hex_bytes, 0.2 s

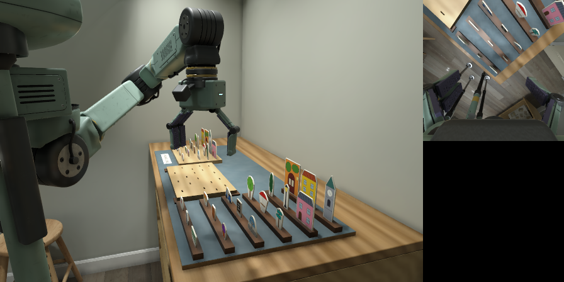R -19 148 540, 0 100 0, 87 0 -50, 120. Base. Camera 369, 0 23 97, 100 1 0

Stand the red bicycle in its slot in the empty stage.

8167DE8148018017C6000800800800
